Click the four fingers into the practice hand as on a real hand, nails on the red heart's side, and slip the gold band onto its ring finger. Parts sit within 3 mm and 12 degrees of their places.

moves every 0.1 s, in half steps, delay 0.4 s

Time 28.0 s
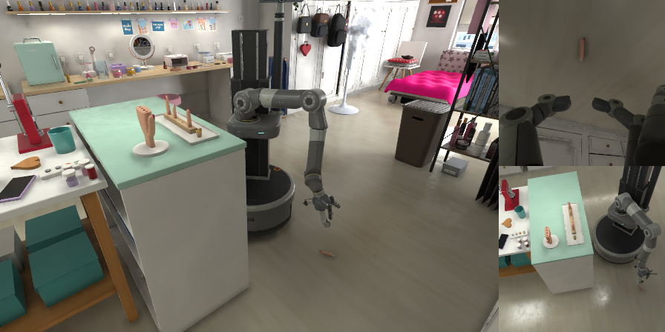C529 R605753541538591482542500591033t500470658i530625657m500527660r470625657e574593570

R500540500e500540500
R500540500e500540500
R500542500e500542500
R500540500e500540500
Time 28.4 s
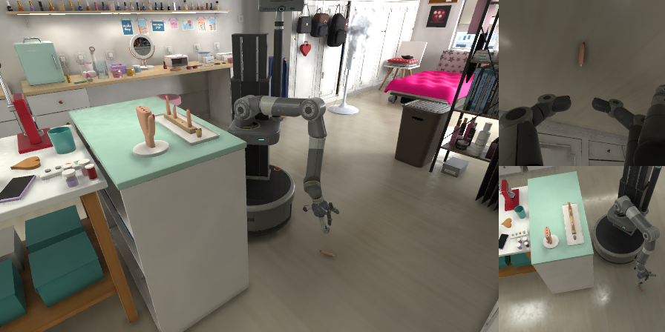C529 R605764541538591482542500591033t500470658i530625657m500527660r470625657e574604570

R500536500e500536500
R500534500e500534500
R500536500e500536500
R498538501e500538500
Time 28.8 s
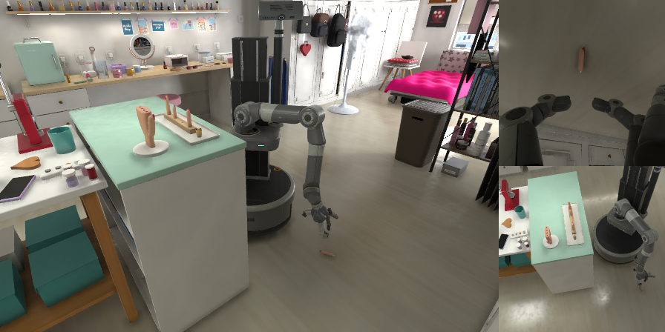C529 R605773541538591482542500591033t500470658i530625657m500527660r470625657e574613570

R498536501e500536500
R500532500e500532500
R502532499e500532500
R500534500e500534500
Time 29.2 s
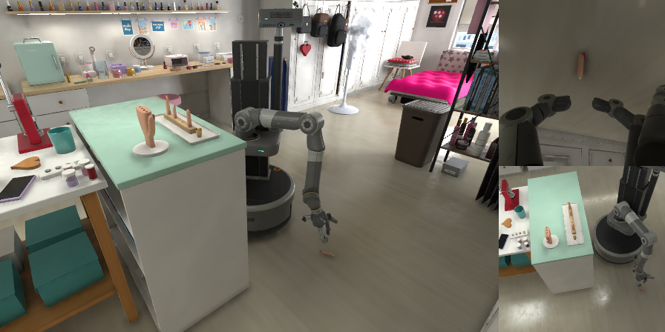C529 R605782541538591482542500591033t500470658i530625657m500527660r470625657e574622570

R498532501e500532500
R500526500e498526501
R500516500e498516501
hold
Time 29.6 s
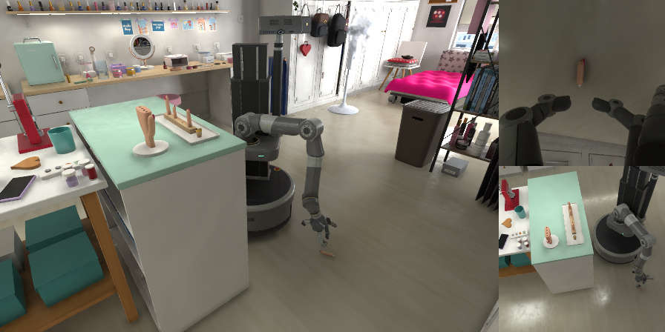C529 R605789541538591482542500591033t500470658i530625657m500527660r470625657e574629570

R502498499
hold
hold
hold
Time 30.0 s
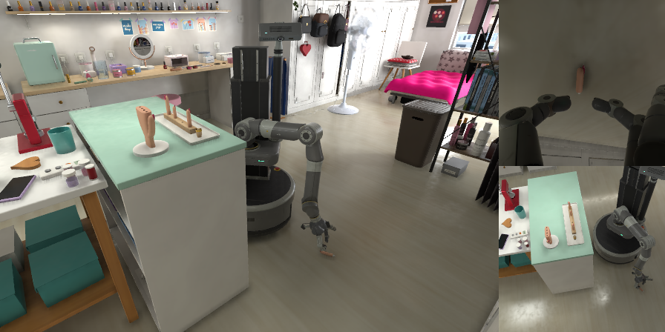C529 R605795541538591482542500591033t500470658i530625657m500527660r470625657e574635571

R499512496496500498500
R498524494492500496500
R497540495492500496500
R498548497
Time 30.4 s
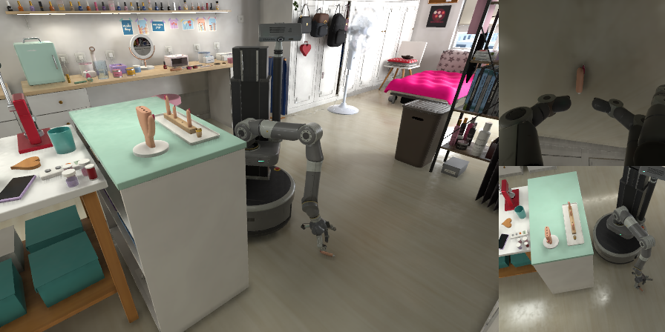C529 R605795541538591482542500591033t500470658i530625657m500527660r470625657e574635571

R498550501499500498500
R500540500
R500530500
R501522502
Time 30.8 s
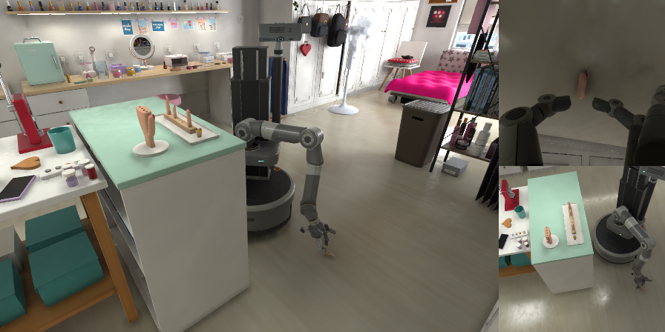C529 R605802540540589478542503591033t500470658i530625657m500527660r470625657e576641573

hold
hold
R501508504494500502500i500497502
hold
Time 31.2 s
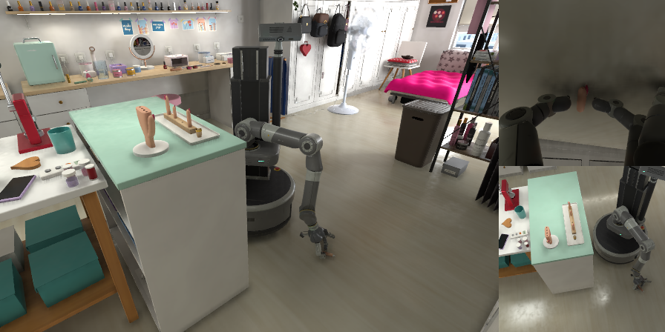C529 R605809540541588479542502591033t500470658i530627655m500527660r470625657e576650572

R498508504494500502500t500503500m500496500
R498512504500500500500t500505500i500498502m500495500
R498512501505500497500m500495500
Rt500504499m500495500
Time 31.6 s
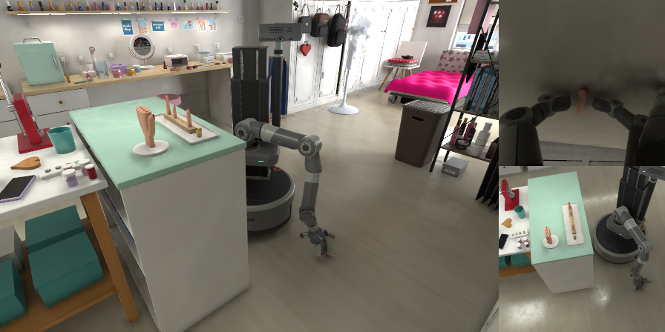C529 R605810540542589480542500591033t500470658i530627655m500527660r470625657e575651570

Rt500503500m500495500
R498504504t500503500m500495500
Rt500503500m500495500
Rt500504500m500495500
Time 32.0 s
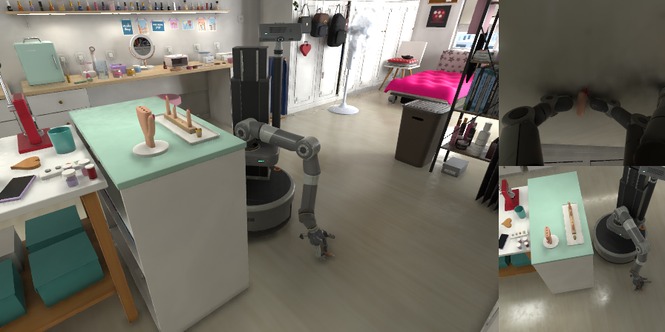C529 R605811540544588484542496591024t500474658i530627654m500522660r470625657e571652565

Rt500504500m500495500
Rt500504500
Rt500504500m500501500
Rt500501499i500497503m500497498r500499501
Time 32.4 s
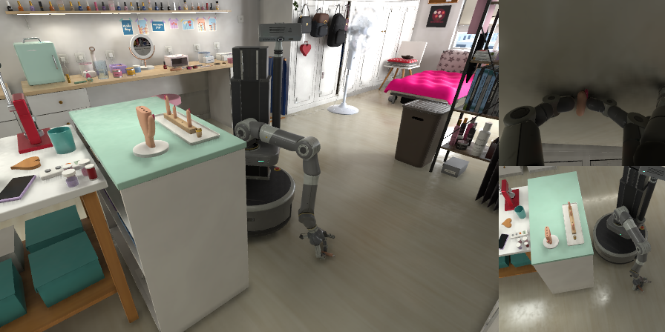C529 R605811540544588484542496591016t500477658i530627655m500517660r470625657e571652565

Rt500503498i500494506m500492496r500494505
Rt500505496i500493506m500488493r500493506
R500498503i500493506m500489494r500493506
R500492503t500507497i500492507m500488495r500492506
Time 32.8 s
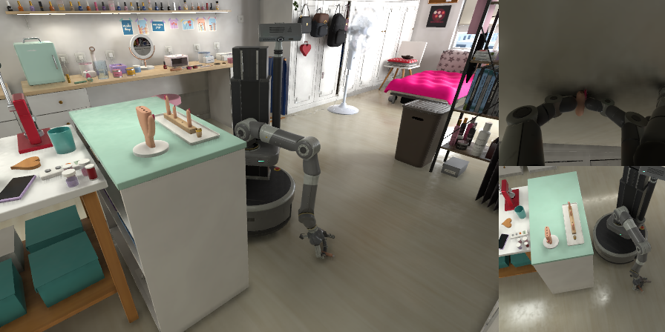C529 R605811540544588483542496591011t500481658i530627655m500515660r470625657e572652565

R500488500i500493506r500492506
R499486498i500493506r500492506
R500480497i500492506m500489494r500492505
R500472500t500505497i500492506m500492495r500492505
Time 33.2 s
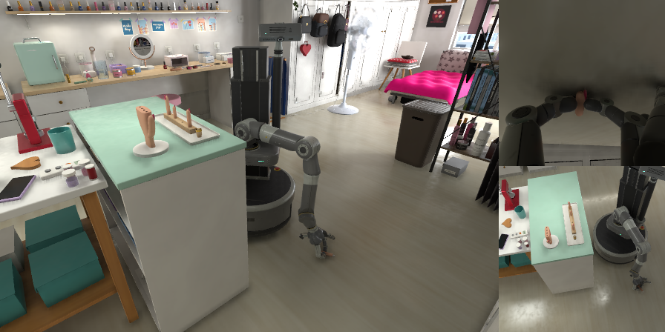C529 R605810540544588484542496591009t500480657i530624657m500513659r470618663e571651565

R500460500t500503498i500492506m500495497r500492505e501460504
R502448499i500492505r500492504e498448504
R500450500i500492505r500495503e498452504
R500460500i500492505r500497502e497462502
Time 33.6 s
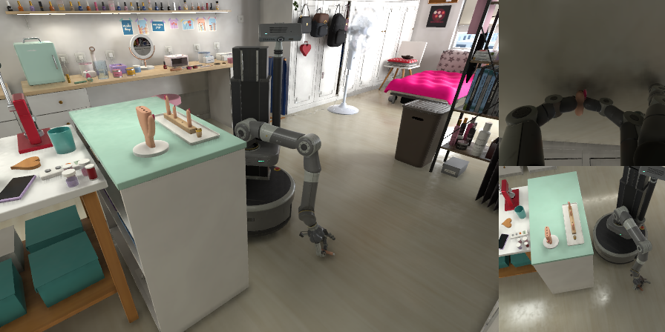C529 R605806540543588483542497591008t500480658i530616664m500512660r470608670e572648566

R500480500i500492504r500497501e498482501
Rr500499500e500498500
hold
Ri500497501r500499500
